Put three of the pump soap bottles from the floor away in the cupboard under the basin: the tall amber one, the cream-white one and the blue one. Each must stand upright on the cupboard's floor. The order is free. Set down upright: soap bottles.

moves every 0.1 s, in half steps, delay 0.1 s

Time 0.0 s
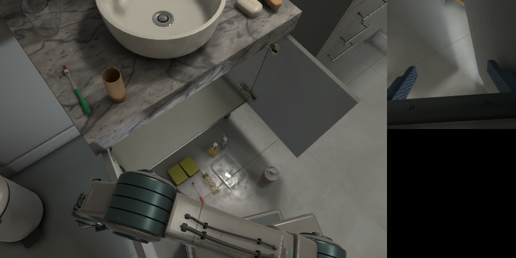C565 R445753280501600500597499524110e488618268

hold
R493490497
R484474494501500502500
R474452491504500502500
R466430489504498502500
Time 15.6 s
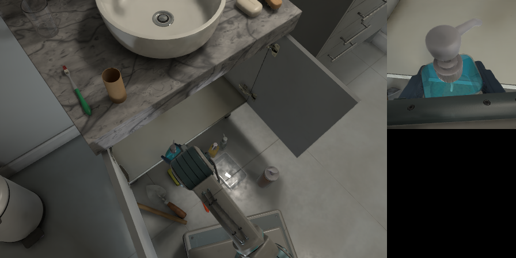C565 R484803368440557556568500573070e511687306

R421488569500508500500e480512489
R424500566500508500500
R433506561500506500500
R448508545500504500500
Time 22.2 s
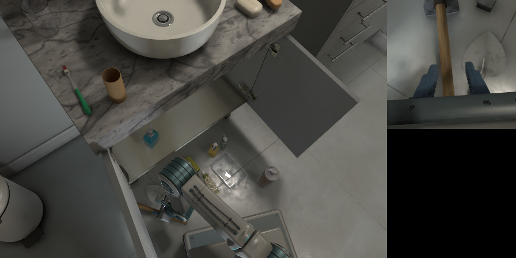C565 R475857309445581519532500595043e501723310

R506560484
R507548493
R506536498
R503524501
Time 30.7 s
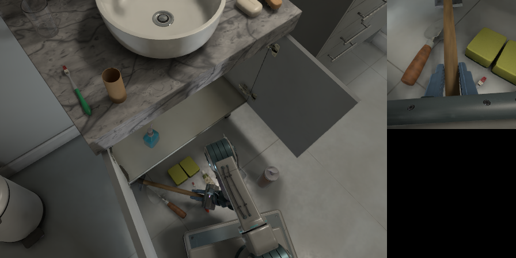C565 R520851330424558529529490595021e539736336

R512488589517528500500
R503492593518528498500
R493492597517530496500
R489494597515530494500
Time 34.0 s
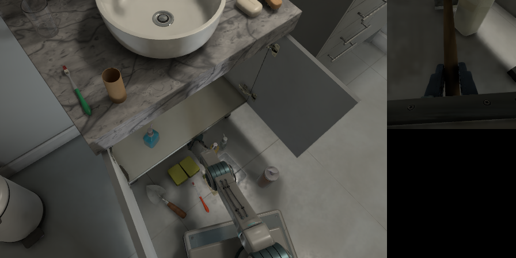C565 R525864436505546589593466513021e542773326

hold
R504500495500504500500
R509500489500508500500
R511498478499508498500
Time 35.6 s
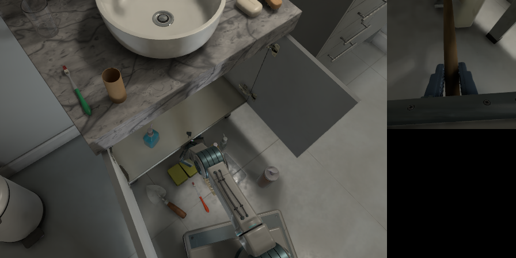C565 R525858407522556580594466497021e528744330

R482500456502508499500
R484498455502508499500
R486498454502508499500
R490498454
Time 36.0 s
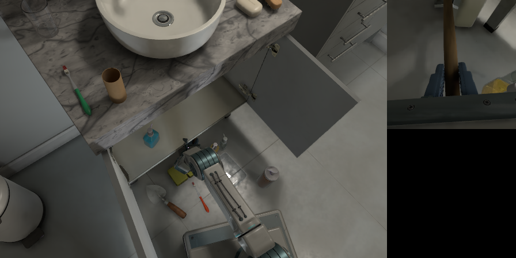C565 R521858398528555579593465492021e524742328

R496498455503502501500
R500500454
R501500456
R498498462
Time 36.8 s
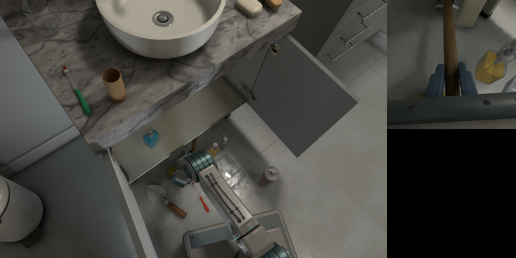C565 R521858384528555578594466490021e519739326

hold
R496496512504496499500
R490492521504492499500
R484490519504488499500
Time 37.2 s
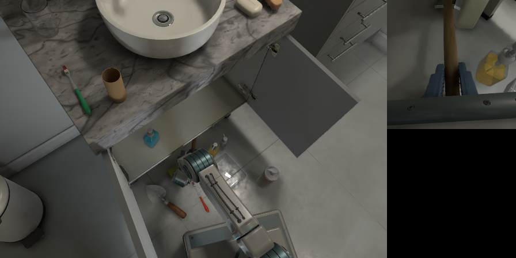C565 R520857386526555579594466493021e519739326

R478488507504482499500
R473486492503474498500
R469482480502468499500
R474478469501466502500
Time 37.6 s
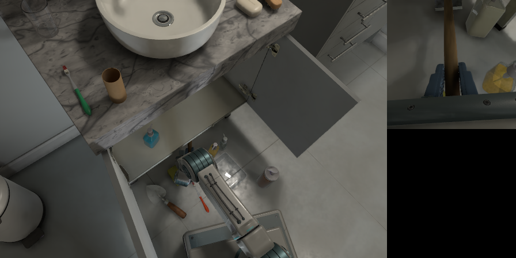C565 R514855385510555583593466511021e518735325

R484478462499466503500
R491478455498468504500
R497478449496468508500e529462517
R503476444493468512500e540466523
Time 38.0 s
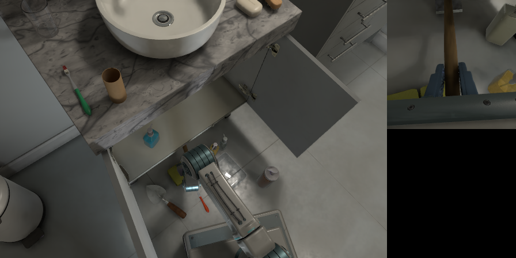C565 R511850375486559580588470537021e521727327

R509476443491470516500e543466524
R510474440491472516500e541472521
R515478437491472516500e540478519
R517474433490470514500
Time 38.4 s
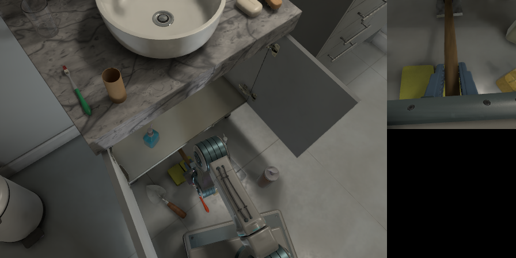C565 R514844359459563566577486562021e530721332

R517474430490470514500
R517474425492470513500
R517472423492468510500
R516472421496466508500
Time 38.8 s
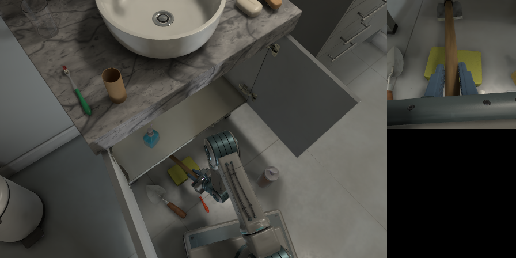C565 R517839345442564550563496578021e537716334

R513474421499466506500
R505480419499466503500
R493484420501466502500
R472492424501466502500
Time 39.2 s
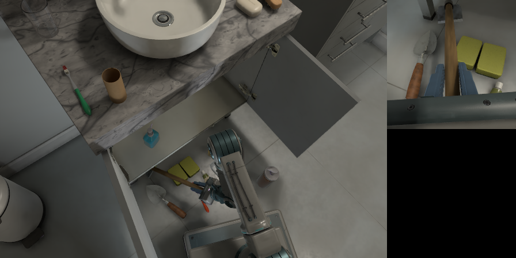C565 R518835327430564531540499592021e537715334

R453502431501468502500
R431512438501470502500
R415520447501474502500e436516471
R407524452501478502500e436520466
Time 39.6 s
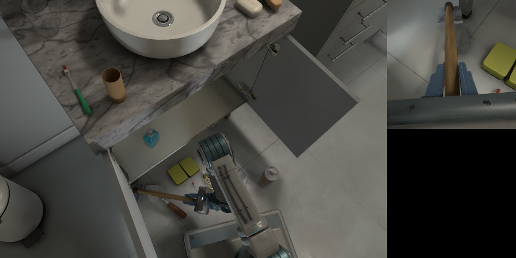C565 R505837314425565514518499598021e526717329

R406528455501480502500e441520467
R412534461499482503500e451530471
R422540464501486504500e456536474
R440552469500490500500e463544477
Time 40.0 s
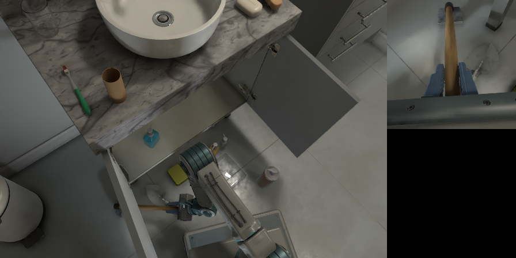C565 R486844305423563505505499600021e515723323

R457558476501492497500e469546480
R470560484
R479560488501496497500
R488558493
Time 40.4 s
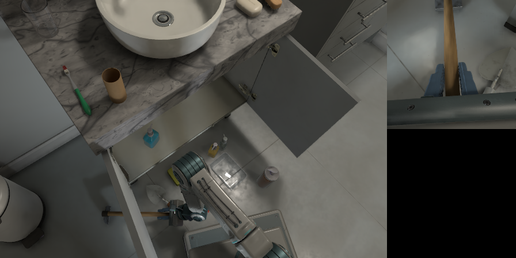C565 R478857301423563502502499600021e510735320

R494556499500498500500
R497550502
R499544503e496536491
R498534501e496528491
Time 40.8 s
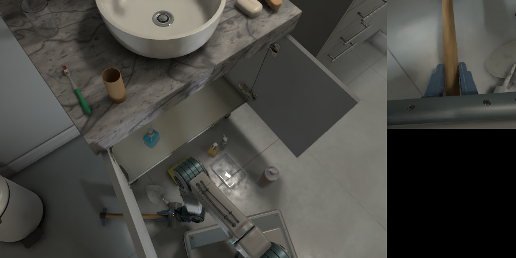C565 R477869301421562501500499600021e511746319

R498528501e497522492
R500518500e495512493
R500512500498500497523e498506497
Re499502498
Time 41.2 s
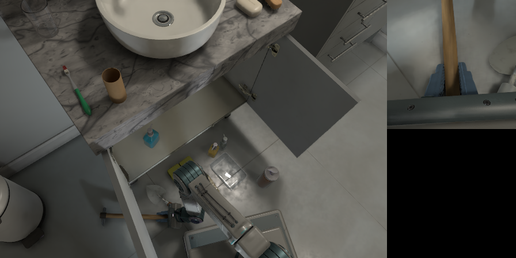C565 R477872301422562501501499600026e511750318

hold
hold
hold
hold
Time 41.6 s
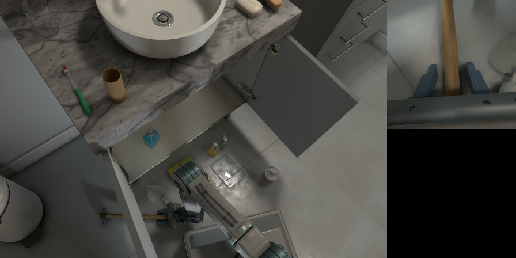C565 R477872301422563501501500600044e511750318

R500500500498500494500
R498498501498500487500
R487496502501500480500
R474496501500500476500
R457492501500500476500
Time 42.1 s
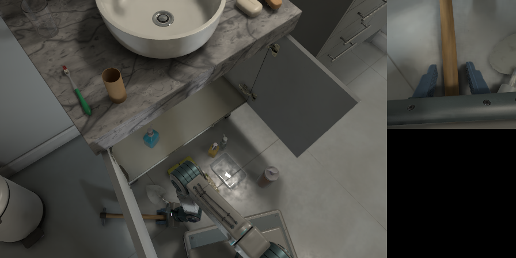C565 R474872301431573500500500600044e506743315

R444492500500500478500
R438492499500500483500
R440494500501500487500
R448496502500500490500
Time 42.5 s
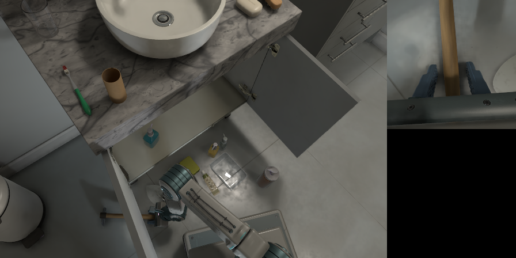C565 R463871301441581500500500600044e498735308

R457500501
R467502501
R478504500499500498500
R488502501
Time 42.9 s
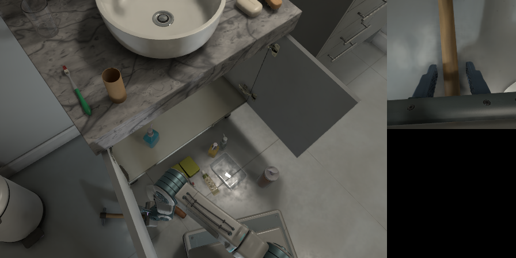C565 R455871301444583500500500600044e496735305

hold
hold
R502500499500500500460
R500500500500500500460
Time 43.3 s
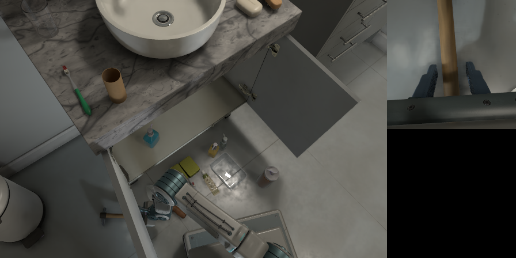C565 R454871301444583500500500600044e496735305

R500500500500500500464
hold
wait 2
R503490501
R508480502500504500500
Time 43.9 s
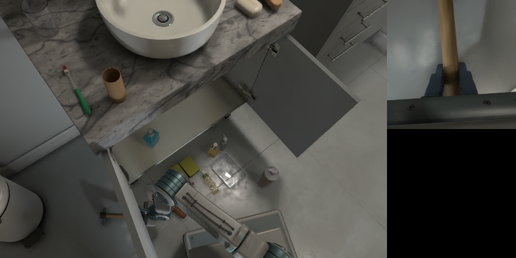C565 R454871301444583500500501600021e496734305

R521478505501510502500
R536484507501514502500
R550490509501518502500
R557494512499522503500e502496506
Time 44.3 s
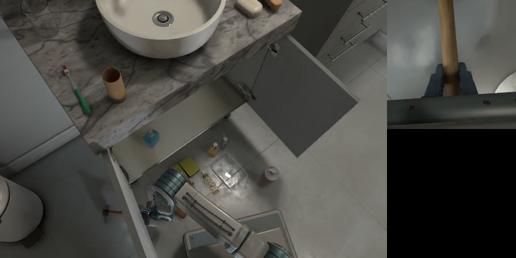C565 R460867302445583505509500600021e496730305

R560500513499524503500e505506507
R557504512501522502500e507510510
R547506509501518502500
R533508506500514500500
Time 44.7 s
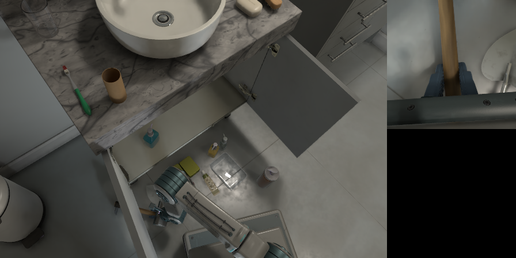C565 R472868305446583515526500597021e497732307

R519514504
R511516502499504503500
R503510501
R500504500501500502521
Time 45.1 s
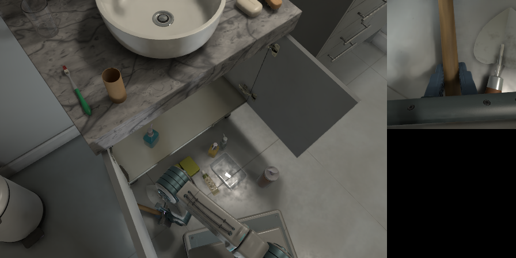C565 R476871306447583517531500595021e499735308

hold
hold
hold
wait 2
R497482502
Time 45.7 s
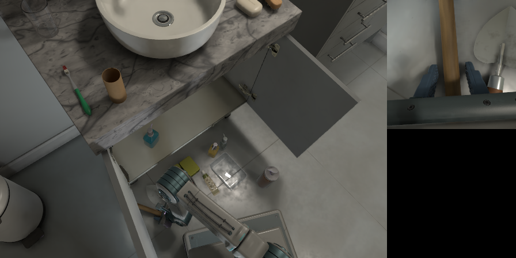C565 R476871305446583517531500595042e498735308

R493464505500502500500
R493448507501504502500
R492438510501504504500
R496430522502506506500
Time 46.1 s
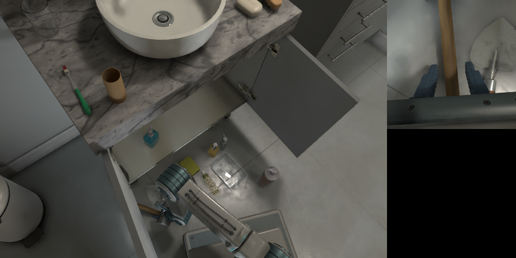C565 R475861307446582519533500594042e499725308

R503428537502512506524
R517434556504518509500
R530444572506522513540
R543460584507526514534
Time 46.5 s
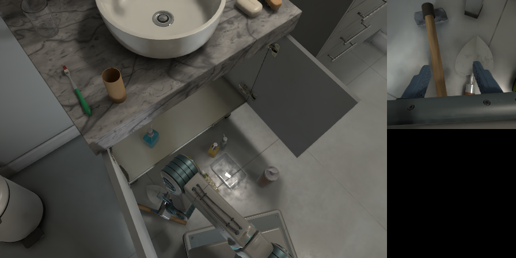C565 R478847318443577528544500590093e505714313

R549472593507530514509
R557482597509532513500
R559486597512532514500
R561490596512532514500e541516535
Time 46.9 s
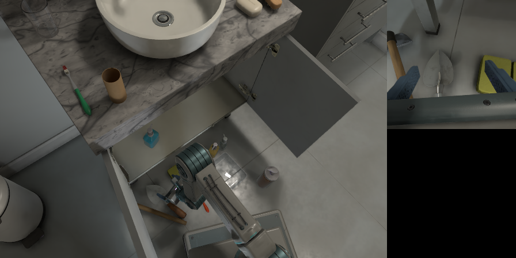C565 R490842339444569546564500577102e516714322

R560492595512532514500e539518532
R560494595512532511500
R563494595512532511500
R563492595514530510500
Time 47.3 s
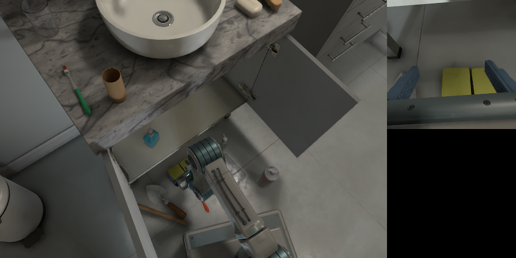C565 R503840360452559565580500560102e525718329

R563494595514530510500
R563494595515532507500
R564496594515532507500
R563498592516532506500
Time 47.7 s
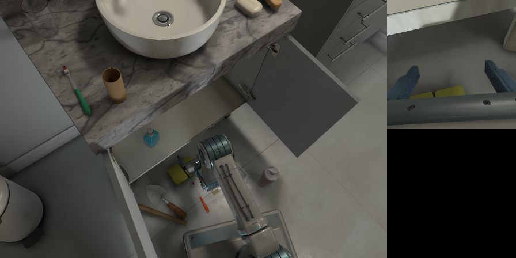C565 R516839380465549580592500540102e533722333

R564500594515532504500
R562506594515532504500
R556510592514532503500
R547516586511530502500
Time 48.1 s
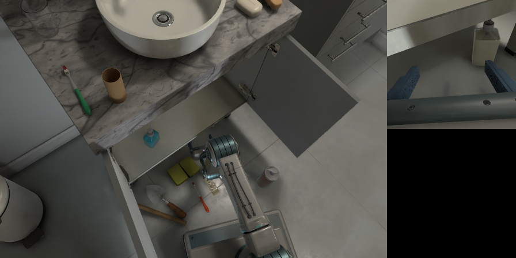C565 R530841401484538591599500517102e539730336

R539518582508528502500
R529518575506524501500
R520516564503520501500
R511512548502516499500
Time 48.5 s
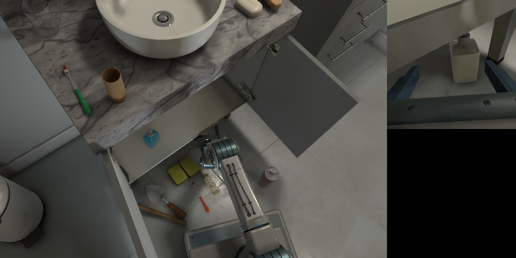C565 R537844417501534594600501499102e542740336

R507510534502512499500
R502506518500506500500
hold
hold
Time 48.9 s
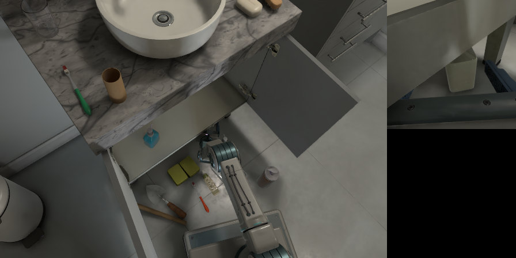C565 R538846422506534594600500493102e542744336

hold
R501502512500504500500
R504506527502508499500
R509514545502512499500
R512518557503514501500
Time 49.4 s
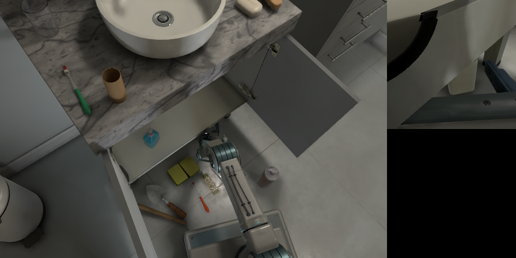C565 R538847426510533594599500489102e543749335

R516520562503510501500
R517524561500504500500
R516522552497500499500
R515518540497496499500
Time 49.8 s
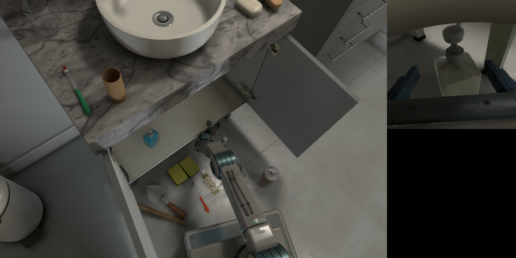C565 R541852439516532593599500483102e547764332

R510512529497494499500
R506508520
R505504511498498501500
hold
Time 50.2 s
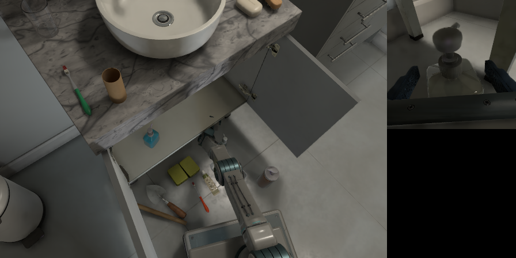C565 R544854445514534593599500486102e550772330

R500498500
R497498499500500500460
R498498501500500500460
R500500500500500500460
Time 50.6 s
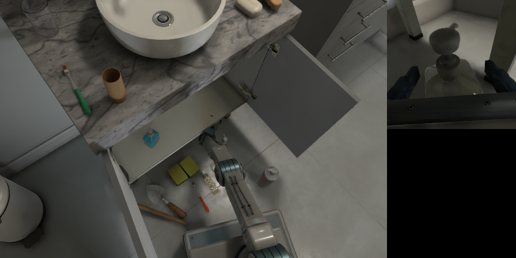C565 R544854445513534593599500486102e550771330

hold
R500500500500500500462
hold
hold
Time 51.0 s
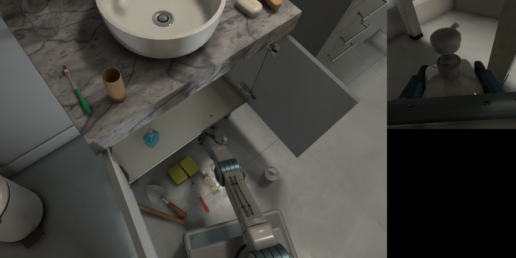C565 R544854445513534593599500486071e550771330

hold
hold
hold
R492498488
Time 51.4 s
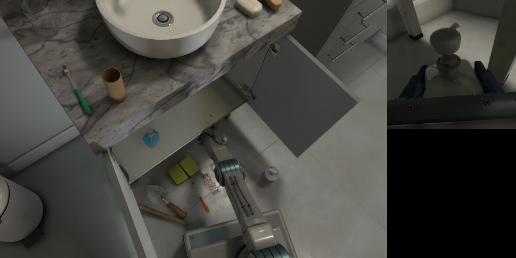C565 R544854445513534593599500486070e550771330

R483496478
R471492464
R463488450
R452482433500498500500
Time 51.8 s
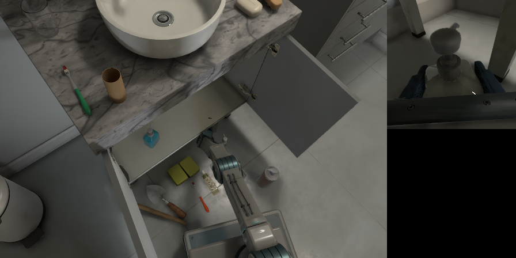C565 R539854438513535593599500486070e545762332

R447478422
R445478416
R450482413
R465484410501498502500
